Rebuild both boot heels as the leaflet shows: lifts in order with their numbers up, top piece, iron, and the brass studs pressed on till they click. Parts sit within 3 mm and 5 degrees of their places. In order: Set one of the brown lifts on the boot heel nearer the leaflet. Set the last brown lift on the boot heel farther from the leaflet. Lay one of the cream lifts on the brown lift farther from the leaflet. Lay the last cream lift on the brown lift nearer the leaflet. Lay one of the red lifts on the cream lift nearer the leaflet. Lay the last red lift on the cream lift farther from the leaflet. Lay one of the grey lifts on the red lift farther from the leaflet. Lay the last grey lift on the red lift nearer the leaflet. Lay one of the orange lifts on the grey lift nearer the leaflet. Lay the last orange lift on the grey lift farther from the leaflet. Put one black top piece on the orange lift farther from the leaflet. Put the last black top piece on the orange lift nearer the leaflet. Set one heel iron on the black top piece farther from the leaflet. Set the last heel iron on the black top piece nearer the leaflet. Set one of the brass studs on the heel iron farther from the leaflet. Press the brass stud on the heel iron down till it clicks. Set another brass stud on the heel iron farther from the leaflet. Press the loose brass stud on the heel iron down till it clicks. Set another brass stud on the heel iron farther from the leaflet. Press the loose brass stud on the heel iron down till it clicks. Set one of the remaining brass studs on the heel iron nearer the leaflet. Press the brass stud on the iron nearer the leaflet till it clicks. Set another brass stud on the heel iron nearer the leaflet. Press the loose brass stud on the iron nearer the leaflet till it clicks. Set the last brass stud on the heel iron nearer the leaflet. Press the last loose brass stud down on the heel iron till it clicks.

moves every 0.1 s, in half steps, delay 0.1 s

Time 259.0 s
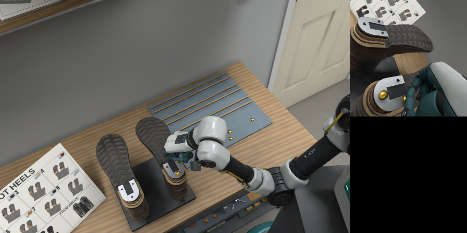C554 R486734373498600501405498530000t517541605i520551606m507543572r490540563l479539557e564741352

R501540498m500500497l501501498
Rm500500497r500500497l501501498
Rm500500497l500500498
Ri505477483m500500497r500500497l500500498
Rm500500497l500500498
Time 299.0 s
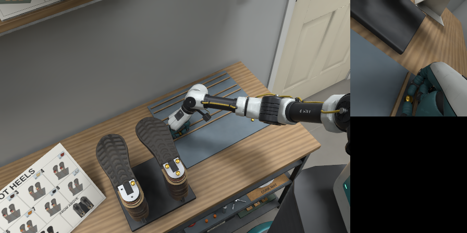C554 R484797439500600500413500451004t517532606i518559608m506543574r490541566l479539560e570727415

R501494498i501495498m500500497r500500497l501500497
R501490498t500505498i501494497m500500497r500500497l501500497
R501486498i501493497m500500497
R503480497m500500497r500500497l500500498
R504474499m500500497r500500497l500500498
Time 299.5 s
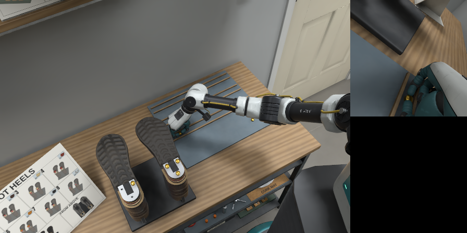C554 R483796439500600500413500451002t518534606i519558608m506543569r490541561l479539555e571727415

R502470499
R501470498m500500497r499501498l500501498
R503476497
R503484497
R501490498m500501499r500501499l500501499
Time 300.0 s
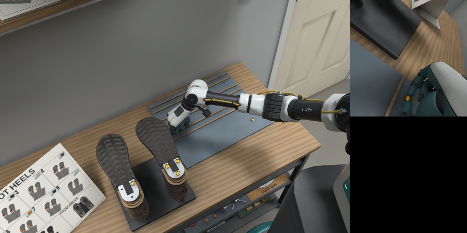C554 R484790439500600500413500451002t518534606i518558608m506544564r490541558l479540552e574727418

hold
hold
Rm500501499r500501499l500501499
R501492498
R506466500502504501500
R511436503502510501500
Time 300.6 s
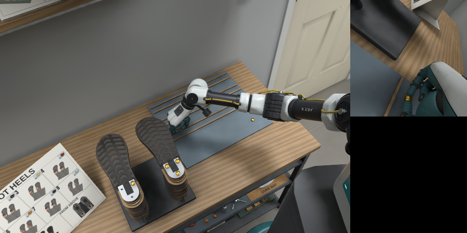C554 R484789439500600500413500451003t518534606i518558608m506545563r490543556l478542551e574727418

R515402502500514500500
R515384496498516501500
R513372488500518500500
R509372479500520500500
R502372468498520499500
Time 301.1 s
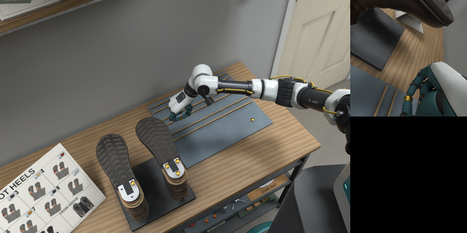C554 R487765439499600501407500463003t518534606i518558608m506545562r490543556l478542551e586719431

R498376459498520499500
R491378449500520500500
R486384438500520500500
R479394427498520501500
R472404416500518500500
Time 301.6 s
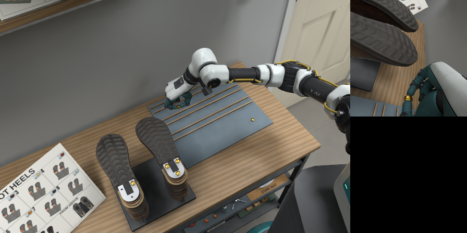C554 R485734428499600501402500480003t518534606i518558608m506545562r490543556l478542551e585710436

R465422406500518500500
R459438399499516498500
R456456394499514498500
R455472392502512499500
R454490386502510499500
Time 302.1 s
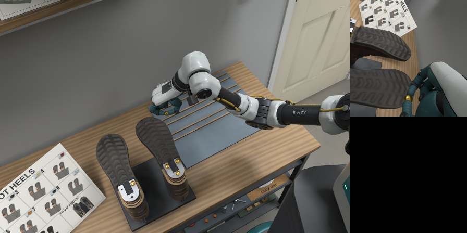C554 R476715405499600500400499496003t518534606i518558608m506545562r490543556l478542551e555724405

R452506382502508499500
R451524385502506499500
R450538387500504500500
R452548397500504500500
R454554405
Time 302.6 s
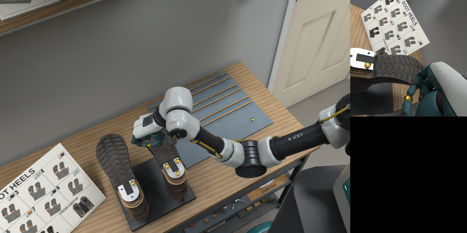C554 R463718375500600500400500503003t518534606i518558608m506545562r490543556l478542551e543725365

R465548422
R475536445
R487522468
R495510483
hold
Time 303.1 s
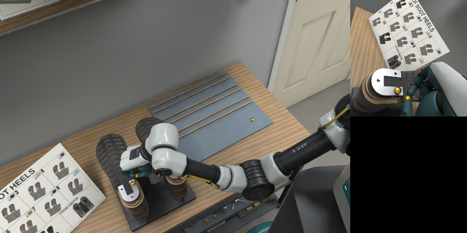C554 R454730358500600500400500504003t518534606i518558608m506545562r490543556l478542551e544724349

R501498498
hold
hold
R484496488
R467498478
R459498471
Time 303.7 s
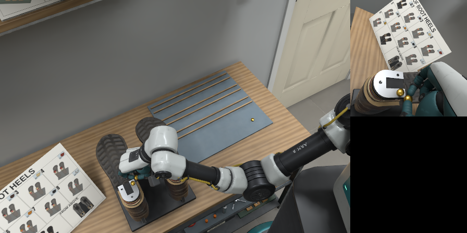C554 R453731356500600500400500504003t518534606i518558608m506545562r490543556l478542551e544723349

R462500473
R465500476
R473504482
R485508490
R496510493
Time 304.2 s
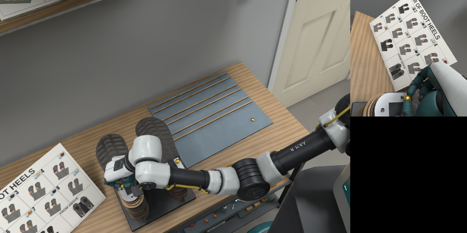C554 R443732350500600500400500504003t518534606i518558608m506545562r490543556l478542551e539716347

R501512496
R503510497
R504506499
hold
R501496498
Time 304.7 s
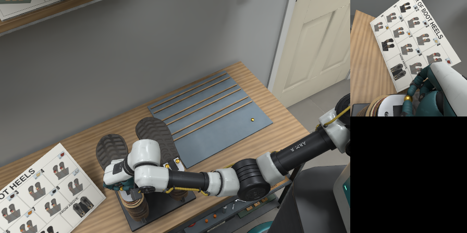C554 R442735350500600500400500504003t518534606i518558608m506545562r490543556l478542551e539717347

hold
hold
hold
Rt499503499i501494497
R502494499t500501499i500498499
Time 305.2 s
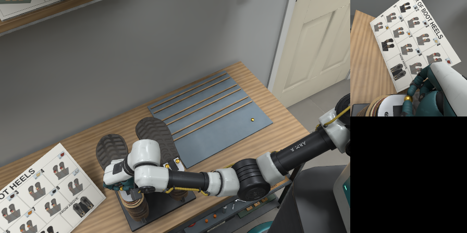C554 R442735350500600500400500504003t518534606i518558608m506545562r490543556l478542551e539717347

R502490499t500499500i500501500
R502488499t501497500i500503500
R504486499t500495501i499504500
R504486501t500497500i500503500
Rt499500500i500503500m500499505r500498503l500499501
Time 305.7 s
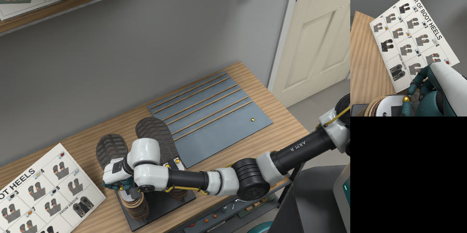C554 R442734350500600500400500504008t518531606i518561608m506545562r490543556l478542551e539716347

R502494499t500501500m500499506r500498506l501498505
Rm500500506r500498506l500499504
Rm500500506r500500503l501499506
Rm500499505r500500502
Rt500505500i501494500m500499504r500500504l501499504
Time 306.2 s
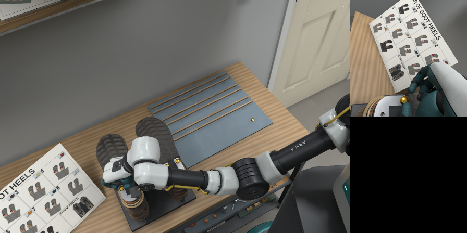C554 R442733350500600500400500504009t518530607i518564608m506544570r490540562l478540556e539716347

hold
Ri500494500
Ri500494500
Rt500501500i501494500
Rt500502500i501495499
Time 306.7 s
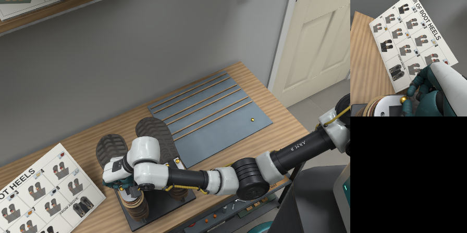C554 R442733350500600500400500504000t518535607i518556609m506543574r490540566l479539560e539716347

Rt500503500
Rt500503500
R503500497t500504500i500499500
R503504497t500505500
R501510498t500502498i500497498
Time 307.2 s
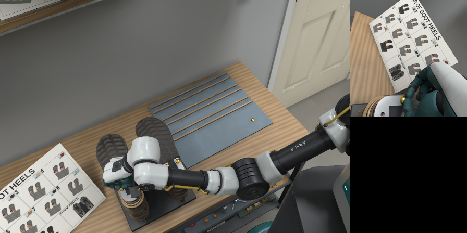C554 R442733350500600500400500504000t518539607i519552608m506543574r490540566l479539560e539716347

R501516498t501505497i501494497m500500497r500500497l500500497
R504524499501500498500t502513491i503487491
R504530499t504522484i505480484m500500497r500500497
R504534499t504525481i505477481m500500497r500500497l501501497
R504538499i506478482m500500497
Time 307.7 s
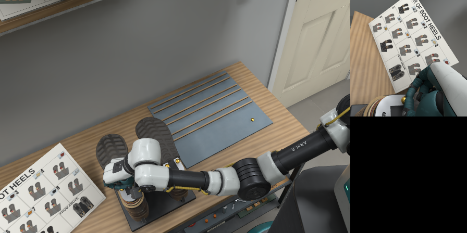C554 R442734350498600500400498504000t517540605i520551606m507543571r490540563l479539557e539716347

R503540497m500500497r500500497l501501498
R503540497m500500497r500500497l500500498
Rm500500497l500500498
Rt505524482m500500497r500501498l500500498
Rl500501498
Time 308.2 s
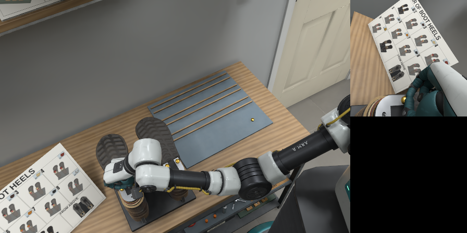C554 R441734350498600500400498504000t517541604i520551606m507544566r490540559l479540553e539717347

R503536497m500501498r499501499
R503520497r499501499
R503502497m500501499l500501499
R503484497r500501499
R505470497r500501499
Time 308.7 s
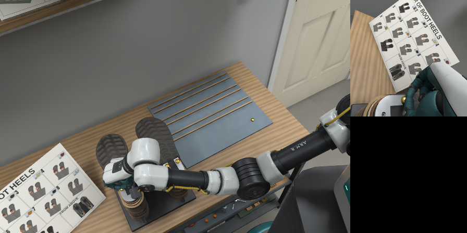C554 R441734350500600500400500504000t517541605i519550607m507545563r490542557l478542551e539716347

R505464497t505525481i506478481r500501499
R505472497t505525480
R503486497r500501500
R501494498t504523483i505480483l500500501
hold
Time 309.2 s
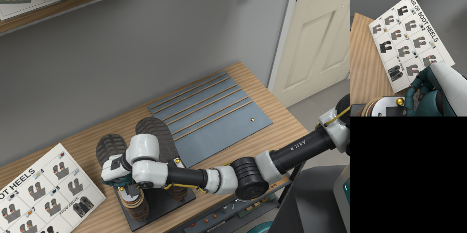C554 R442729350500600501400500504000t517541606i519550607m507545563r490543556l478542551e538714347

hold
Rt504520485i505482485m500500499r500500499l500500499
Rt503515488i504486489m500501497r500501498l500501498
Rt502512490i503488491
Rt502510492i503491493m500501497r500501498l500501498
R502490499t501508494i502493495
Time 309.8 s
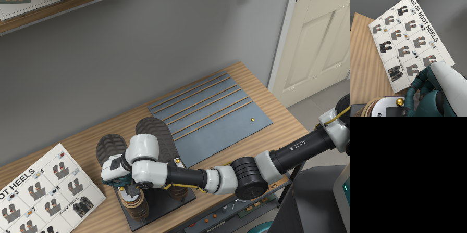C554 R442729350500600501400500504000t517541606i519550607m507546560r490544555l478543549e537714347

R505464505500492500500t501502496i501500497m500499503r500499501l500499501
R510434516500482500500t500491501i499512501m500496508r500499505l501498505
R522412536500468500500t500484501i499518502m500496511r500497512l502496511
R538408556500456500500i498515502m499500510
R558428578500446500500t500493500m499501507
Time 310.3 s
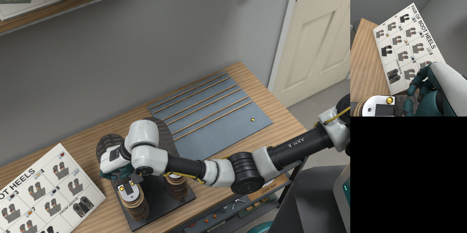C554 R444718354500600501400500491004t517533606i519561607m507542567r490542560l478540554e534711351

R573456590500442500500i499501500
R581486595499442498500
R580506591499446498500t500501500i500499500
R581524586499448498500
R582534584498450499500i500499500
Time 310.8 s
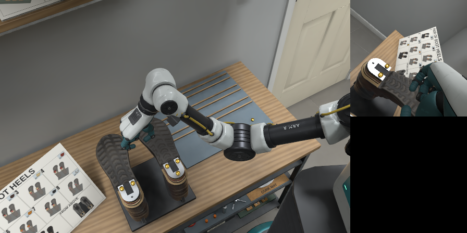C554 R461709377500600501416500446015t517526606i517568608m506543574r490541566l479539560e536714379

R584542583498450499500
R586548585499450498500t500501501i500499500
R586554583499452498500i500499500
R585556581498452499500t500501500
R584560577498452499500
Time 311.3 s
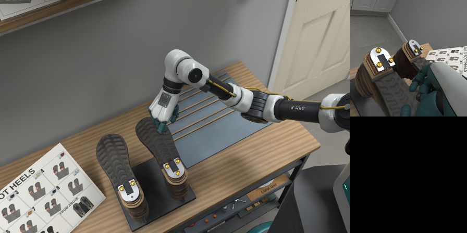C554 R482721399499600501448501415013t517527607i517567608m506543574r490541566l479539560e557717415

R584562575499452498500
R583564573499452498500
R583566573499452498500
R583568571500452500500
R584568569500452500500
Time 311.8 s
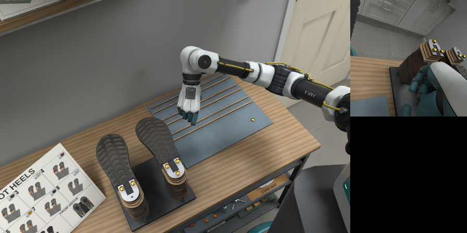C554 R503738419500600500489500401012t517528606i517567608m506543574r490541566l479539560e578709435

R585568564500452500500
R587570562500450500500
R586572560499448498500
R588572558501446498500
R588574551502444499500
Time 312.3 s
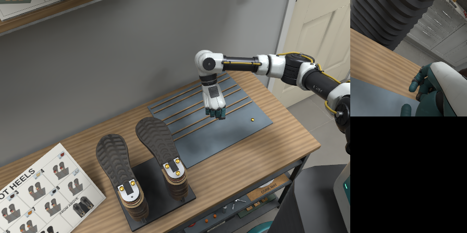C554 R525757437500600500533500406012t517528606i517567608m506543574r490541566l479539560e590704440

R591574548502442499500
R594574543500440500500
R596572537500438500500
R594568527502436499500
R587560514502436499500
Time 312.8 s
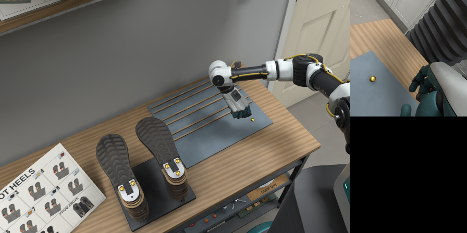C554 R549777450500600500576500435012t517528606i517567608m506543574r490541566l479539560e600706441

R569542503500446500500
R548524496500460500500
R528512495500476500500
R511504495
R501498498502498499500
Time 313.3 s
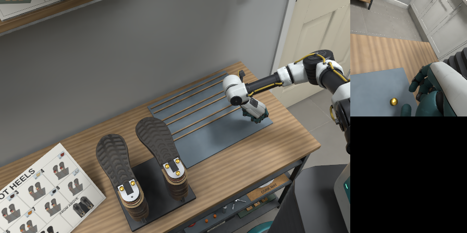C554 R565788451500600500596500471012t517528606i517567608m506543574r490541566l479539560e609704442

hold
hold
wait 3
R499496496
hold
hold
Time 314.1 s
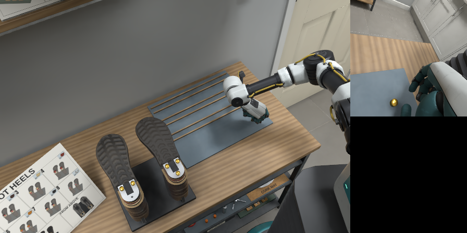C554 R565788451500600500596500472012t517528606i517567608m506543574r490541566l479539560e609704442

R498500501
R498514509
R498528515
R499532511
R499526504500498500500
